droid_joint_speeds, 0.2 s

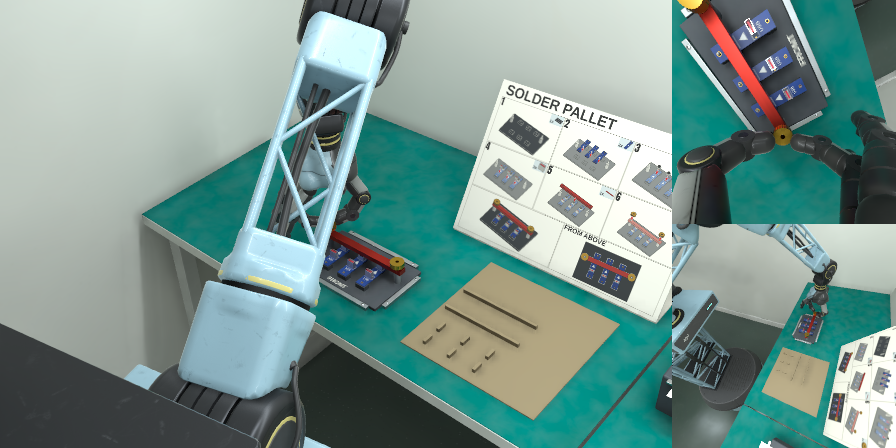R joints -6 52 26 89 -26 46 -92, 739 303 58, -3 2 -100, -70 71 3, 18, tips 0 -23 158, 30 96 176, 0 18 160, -30 95 176. Torso joints 497. Camera -319 -404 1022, 67 43 -61, 50 -86 -6

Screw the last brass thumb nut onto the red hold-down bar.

[-0.26, -0.12, -0.42, 0.06, 0.44, -0.21, 1.54, 0.98, 0.000, 0.000, 0.000, 0.000, 0.000, 0.000, 0.000, 0.000, 0.000, 0.000, 0.000, 0.000, 0.000]
